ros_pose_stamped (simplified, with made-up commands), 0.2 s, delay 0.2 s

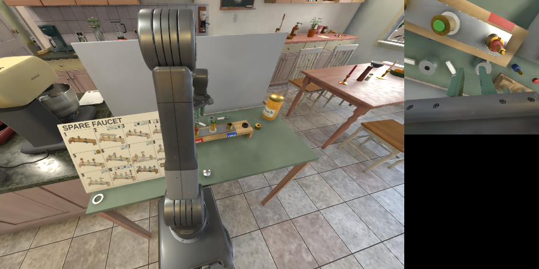R 526 -154 177, 6 2 -100, -46 89 -1, 26. Base. Head -14 46. Camera -90 -20 662, 68 -16 -72, -24 -97 0
pose: {position: {x: 0.5263, y: -0.1539, z: 0.1769}, orientation: {x: -0.234, y: 0.972, z: 0.004, w: 0.030}}
gripper: {position: 0.0256}
base: {forward: 0.0000, left: 0.0000, turn_left: 0.000}
head: {pan: -0.239, tilt: 0.798}

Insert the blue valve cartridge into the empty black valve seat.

pose: {position: {x: 0.5410, y: -0.1240, z: 0.1648}, orientation: {x: -0.454, y: 0.890, z: 0.019, w: 0.039}}
base: {forward: -0.0001, left: 0.0000, turn_left: 0.000}
